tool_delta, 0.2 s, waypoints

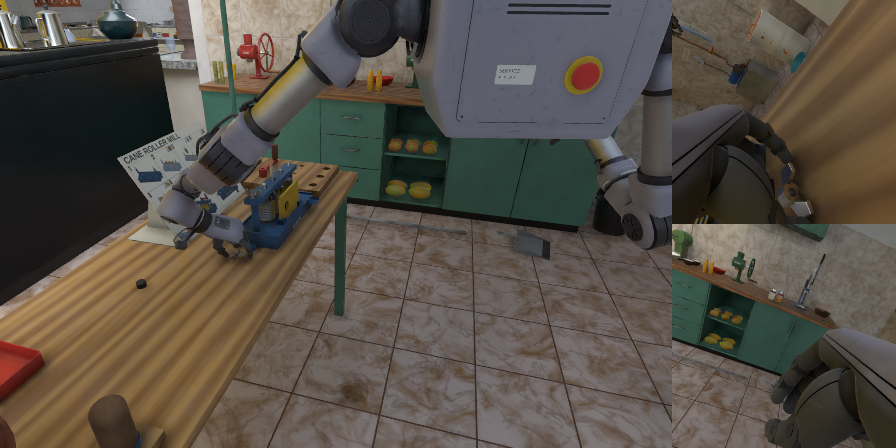R 603 325 1098, -14 92 38, 42 -29 86, 14, tips 15 32 124, 22 61 125, 5 61 125, -11 40 66, -27 38 60. L -273 628 971, 7 91 41, -100 8 0, 34, tips 14 -14 124, 24 -81 126, 5 -44 74, -11 -40 66, -27 -37 60. Base. Camera 645, 0 48 88, 100 -1 0

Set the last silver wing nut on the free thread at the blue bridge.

R500500499500499500500t500500500i500500500r500500500l500500499 L500496500499499501504t503505500i500500500m500500500r500500499l500500500 B500500500
